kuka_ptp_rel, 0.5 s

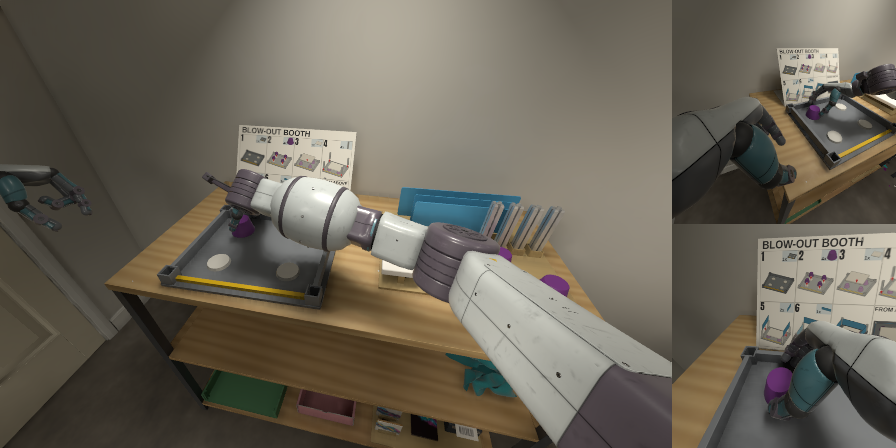R joints 100 10 -74 74 28 -66 104, 946 173 64, 25 48 -84, 90 -44 1, 73, tips 22 11 153, 30 104 155, 6 105 154. L joints 91 44 -15 49 85 -101 -22, 826 523 189, -28 -50 -82, -88 48 0, 25, tips 21 -26 154, 22 -90 155, 9 -54 93. Torso joints 406. Base. Head -9 36. Camera 233 -13 532, 80 -12 -59, -15 -99 0

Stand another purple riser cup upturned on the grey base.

R: PTP_REL {A1 1.13, A2 9.44, A3 2.17, A4 14.00, A5 1.63, A6 -9.43, A7 4.03}
R: GRIP(68.3)
R: SET_thumb({thumb_x -1.1, thumb_y 0.9, thumb_z 0.0})
R: SET_index({index_x 0.0, index_y -2.1, index_z 0.0})
R: SET_middle({middle_x 0.0, middle_y -2.8, middle_z 0.0})
L: PTP_REL {A1 0.00, A2 -0.06, A3 -0.05, A4 -0.28, A5 -0.04, A6 0.04, A7 -0.20}
L: GRIP(25.4)
SET_torso({t1 0.8})
